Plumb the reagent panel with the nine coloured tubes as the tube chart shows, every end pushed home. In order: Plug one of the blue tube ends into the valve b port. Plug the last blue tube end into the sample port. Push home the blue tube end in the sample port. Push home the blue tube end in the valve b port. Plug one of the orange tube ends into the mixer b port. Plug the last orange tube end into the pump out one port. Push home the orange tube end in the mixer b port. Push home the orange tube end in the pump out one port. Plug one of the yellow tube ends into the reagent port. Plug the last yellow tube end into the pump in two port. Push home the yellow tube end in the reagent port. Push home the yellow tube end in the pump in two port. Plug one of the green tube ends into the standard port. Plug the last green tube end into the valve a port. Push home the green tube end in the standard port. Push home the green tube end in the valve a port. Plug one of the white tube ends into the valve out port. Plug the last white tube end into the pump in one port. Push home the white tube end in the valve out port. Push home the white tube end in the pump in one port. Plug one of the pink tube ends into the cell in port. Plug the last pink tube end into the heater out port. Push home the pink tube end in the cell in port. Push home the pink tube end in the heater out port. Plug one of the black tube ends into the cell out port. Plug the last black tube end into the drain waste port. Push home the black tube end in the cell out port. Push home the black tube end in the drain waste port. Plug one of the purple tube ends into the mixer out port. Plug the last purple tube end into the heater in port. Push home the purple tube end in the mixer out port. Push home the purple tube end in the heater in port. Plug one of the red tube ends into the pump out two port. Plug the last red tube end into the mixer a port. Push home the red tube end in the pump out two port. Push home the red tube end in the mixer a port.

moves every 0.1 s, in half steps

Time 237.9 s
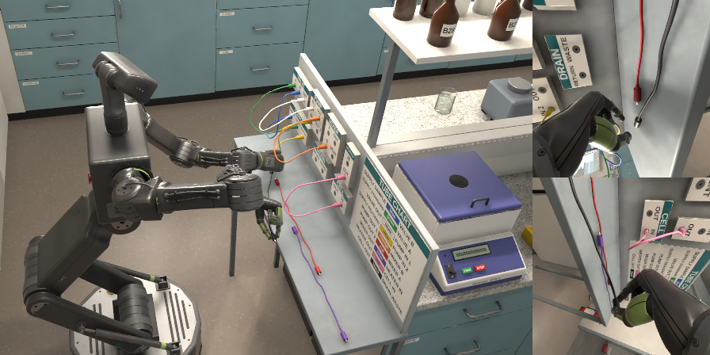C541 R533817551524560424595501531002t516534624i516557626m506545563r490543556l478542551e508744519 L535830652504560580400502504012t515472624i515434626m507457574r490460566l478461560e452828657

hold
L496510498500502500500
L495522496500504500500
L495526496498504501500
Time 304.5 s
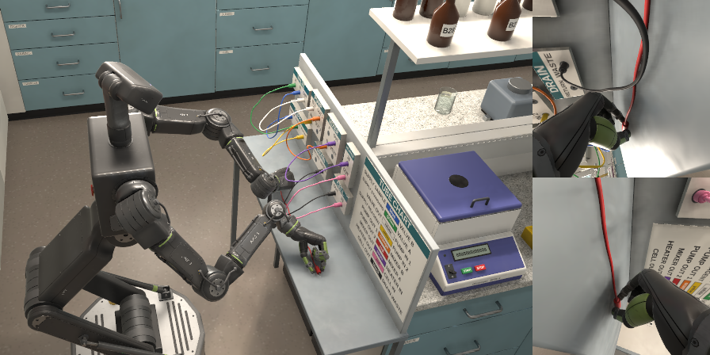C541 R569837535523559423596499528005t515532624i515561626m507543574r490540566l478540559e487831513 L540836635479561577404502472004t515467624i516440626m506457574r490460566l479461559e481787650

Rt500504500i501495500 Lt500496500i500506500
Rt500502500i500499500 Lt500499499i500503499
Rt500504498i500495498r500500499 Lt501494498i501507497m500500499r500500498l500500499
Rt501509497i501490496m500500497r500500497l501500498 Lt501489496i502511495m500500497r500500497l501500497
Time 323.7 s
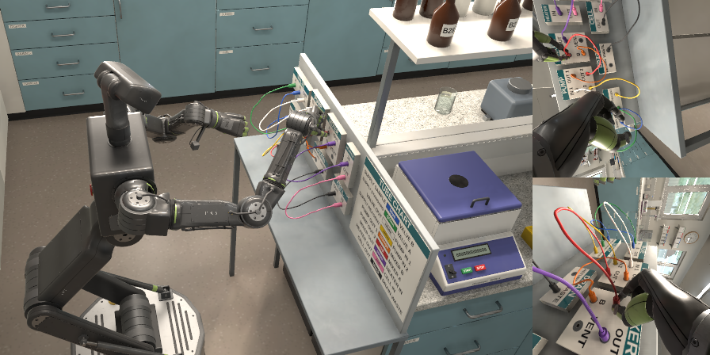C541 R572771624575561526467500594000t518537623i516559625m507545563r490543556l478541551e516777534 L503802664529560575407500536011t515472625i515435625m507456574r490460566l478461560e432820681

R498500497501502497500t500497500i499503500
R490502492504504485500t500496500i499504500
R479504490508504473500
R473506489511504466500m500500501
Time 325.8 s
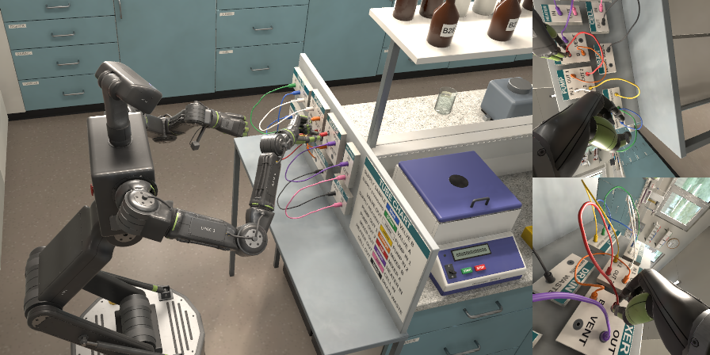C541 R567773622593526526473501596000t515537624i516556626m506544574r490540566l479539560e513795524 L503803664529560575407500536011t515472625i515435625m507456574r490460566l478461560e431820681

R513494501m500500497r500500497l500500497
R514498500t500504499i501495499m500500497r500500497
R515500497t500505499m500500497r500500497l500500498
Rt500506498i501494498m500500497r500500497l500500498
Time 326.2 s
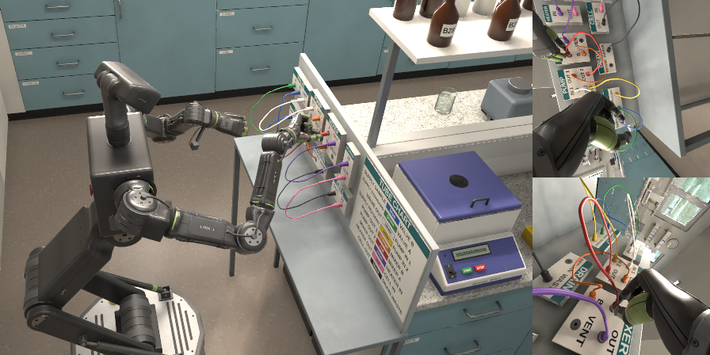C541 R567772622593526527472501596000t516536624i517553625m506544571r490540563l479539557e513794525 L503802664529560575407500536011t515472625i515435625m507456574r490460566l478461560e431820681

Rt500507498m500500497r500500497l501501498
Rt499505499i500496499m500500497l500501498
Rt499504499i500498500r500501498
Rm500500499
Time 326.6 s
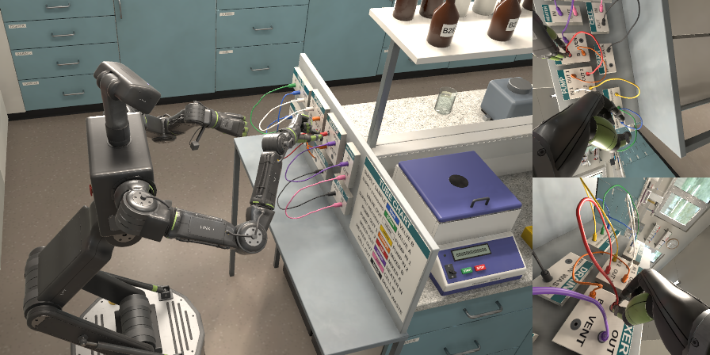C541 R567772622593526527472501596000t516536624i516553625m506544567r490540560l478540554e513794525 L503802664529560575407500536011t515472625i515435625m507456574r490460566l478461560e431820681

R515500497t499504499m500500501r500501500l500500501
R517500500t499503499i500499499m500500502r500500501
R524502500r500500502l501499502
R530504498m500500502r500500502
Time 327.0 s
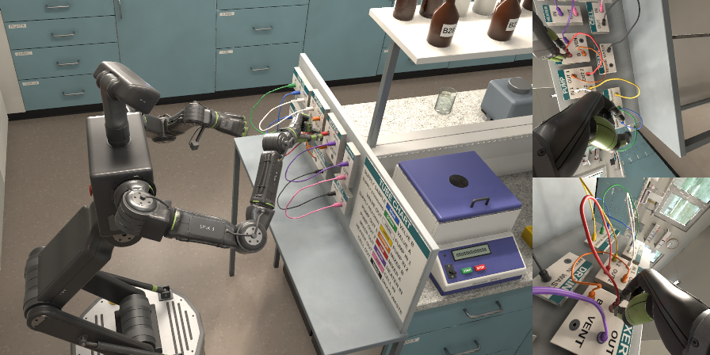C541 R568772623593526527472501596000t516536624i517553624m506544569r490541561l479540556e513793525 L502802664529560575407500536011t515472625i515435625m507456574r490460566l478461560e432820681

R532506497i500499500m500500502r500500502l501500502
R533508499499502498500t500507498i501496499m500500501l500500501
R533508499t500508498i501494499m500500499r500500499l500500499
Rm500500498l500500498
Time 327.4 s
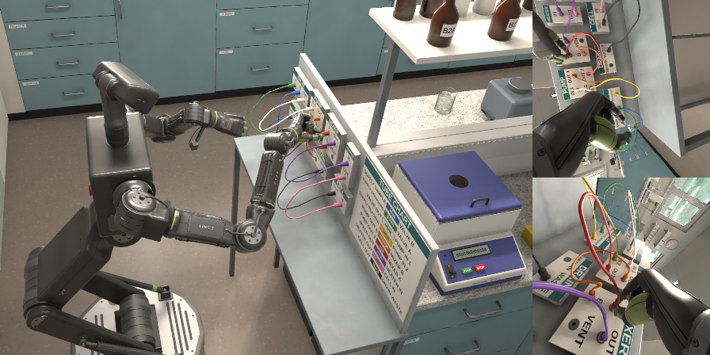C541 R569772623593525527472501596000t516536624i517553625m506544570r490541562l479540556e513793526 L502802664529560575407500536011t515472625i515435625m507456574r490460566l478461560e431820681

R525506495500502500500m500500498r500501498
Rm500500498r500501498l500501498
Ri501495498m500500498
Rt499506499i500496499r499500498
R519506496t499503499i500500499m500500501r500500501l500500501
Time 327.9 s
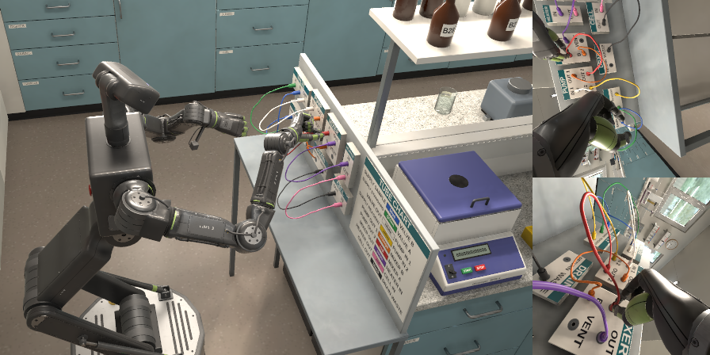C541 R569772623593525528471501596000t516536624i517553625m506544567r490541559l478541554e514793526 L502802664529559575407500536011t515472625i515435625m507456574r490460566l478461560e432820681

R512502497t499497500i499507500m500500505r500498503l500500503
R506500498500500500500t499492500i499511500r500497504
R501498497i498512501m500501504r500498504l500500503
R492496496t499491501i499509501m500500502r500500502
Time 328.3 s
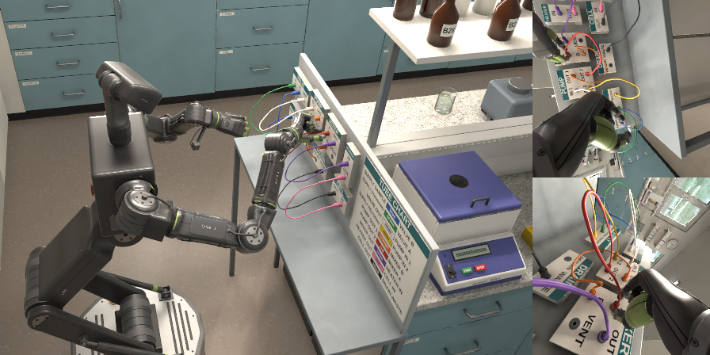C541 R569772623593525527472501596009t515530624i515564625m507544572r490539564l478540557e514793525 L504803664529560575407500536011t515472625i515435625m507456574r490460566l478461560e432820681

R480490492t500496500i500503500m500500502
R464482483t500499500r500501502l501499502 L495496493
R450474476t500501500l500499501 L499496488
R435470469499504503500i499500500 L507498468
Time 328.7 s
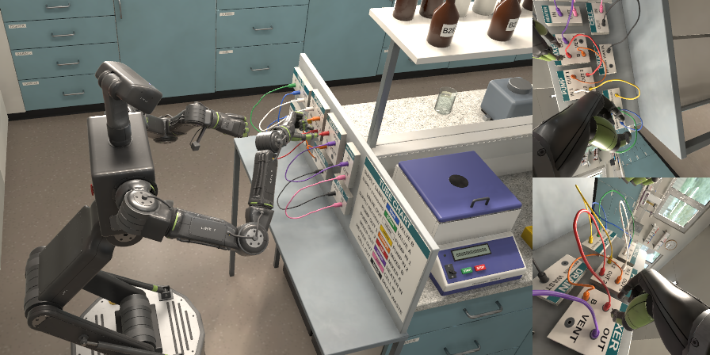C541 R561768620593525527472501596012t515528624i516565625m507544574r490540566l478539559e514793523 L504802663529560575407500536011t515472625i515435625m507456574r490460566l478461560e432820680

R425468462498508508500l500499501 L514498447
R413472458496514515500 L520498433
R406478458496520522500 L520496433
R406486458497524524500 L509498457
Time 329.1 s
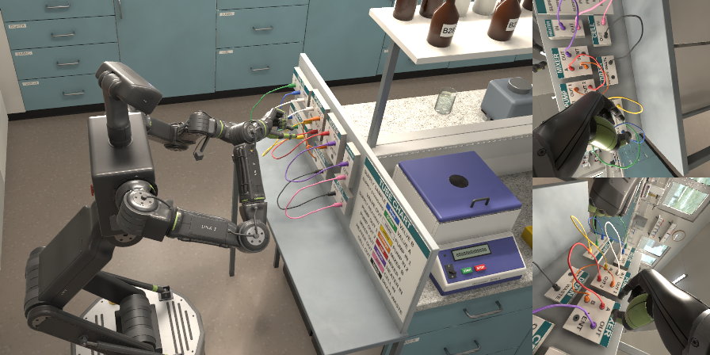C541 R542763611592536516483500599011t515528624i515566625m507544574r490540566l478539560e514791524 L508802649529560575407500536011t515472625i515435625m507456574r490460566l478461560e444821672

R415498454496528522500e508466519 L501498484
R440518444498530518500e507472495
R470538431500532514500e502498474
R495556419501534512500
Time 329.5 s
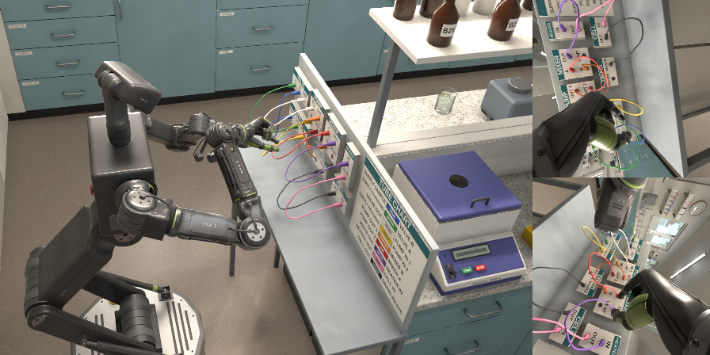C541 R532769598588547496505499600011t515528624i515566625m507544574r490540566l478539560e515787523 L508803649529560575407500536011t515472625i515435625m507456574r490460566l478461560e446821671

R508562412502534511500
R509566411501534509500
R509566414501534509500
R511566413503534508500
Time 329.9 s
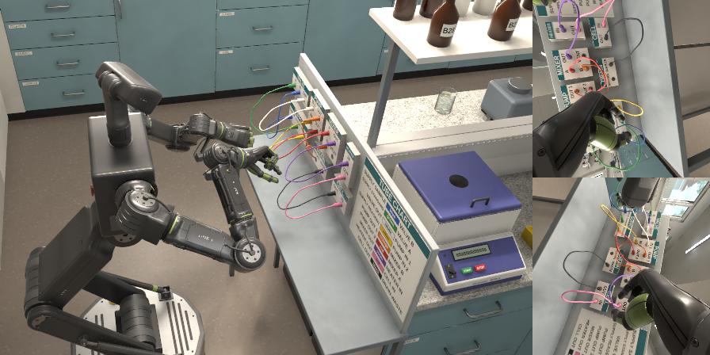C541 R534784578581553476530499596011t515528624i515566625m507544574r490540566l478539560e512796511 L508803649529560575407500536011t515472625i515435625m507456574r490460566l478461560e446821671

R512564414502534506500
R512564414502534506500
R510562416503532508500
R510556426502528506500
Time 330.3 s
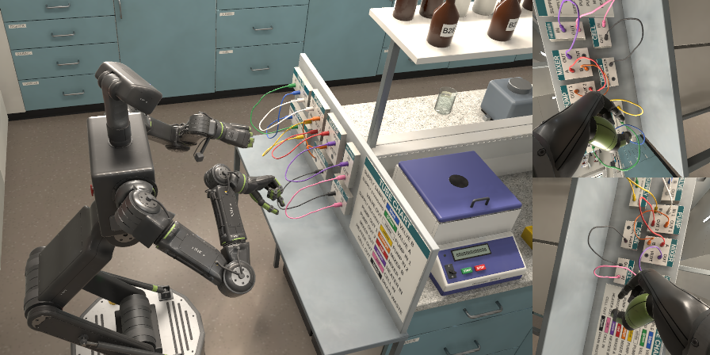C541 R536799559570558458552499586011t515528624i515566625m507544574r490540566l478539560e505804496 L508803649529560575407500536011t515472625i515435625m507456574r490460566l478461560e446821671

R508544441501524504500
R503524466 L497498499
R500506490
R498498501500500500500
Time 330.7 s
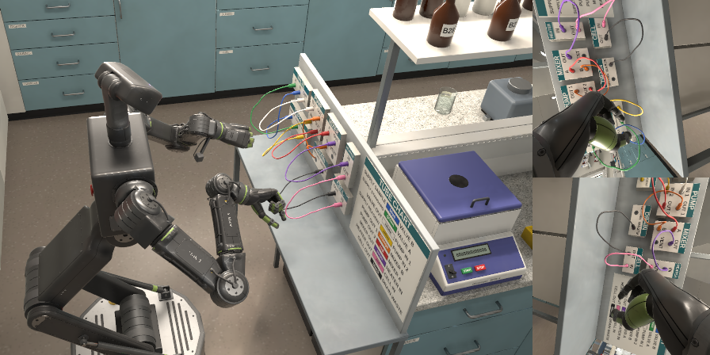C541 R537803553566559453558499581011t515528624i515566625m507544574r490540566l478539560e501806490 L508802649529560575407500536011t515472625i515435625m507456574r490460566l478461560e446821671

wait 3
L498498501
R497496502
L498500501500498500500
hold
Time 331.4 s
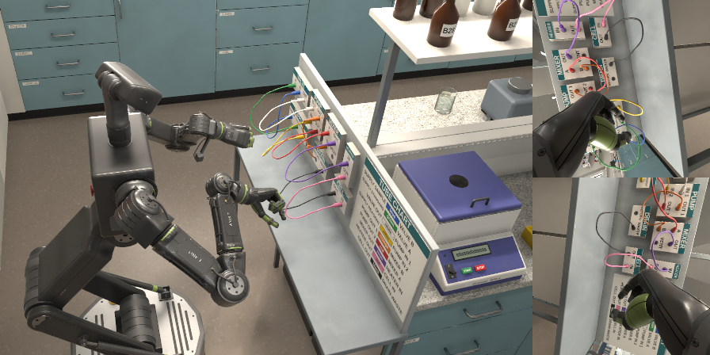C541 R536803553566559453558500581011t515528624i515566625m507544574r490540566l478539560e502806490 L508803649528560575406500535011t515472625i515435625m507456574r490460566l478461560e446821671

L497498499
hold
hold
hold
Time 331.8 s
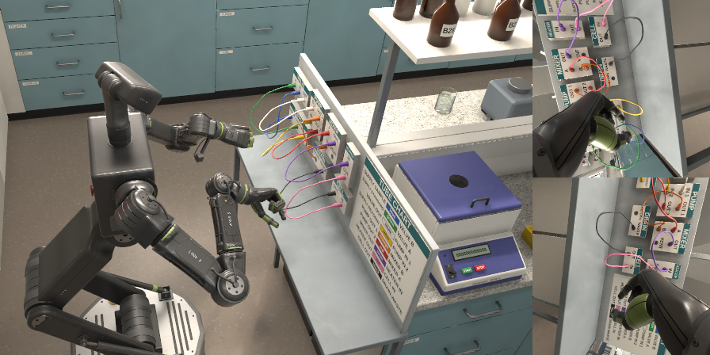C541 R536803553566559453558500581011t515528624i515566625m507544574r490540566l478539560e502806490 L508803649528560575406500535011t515472625i515435625m507456574r490460566l478461560e446821671

hold
hold
hold
hold
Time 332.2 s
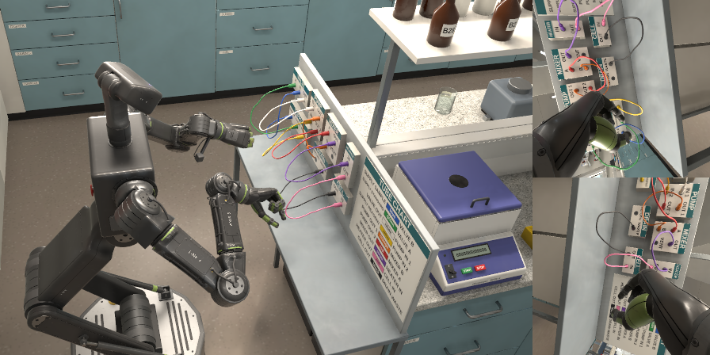C541 R536803553566559453558500581011t515528624i515566625m507544574r490540566l478539560e502806490 L508803649528560575406500535011t515472625i515435625m507456574r490460566l478461560e446821671

done
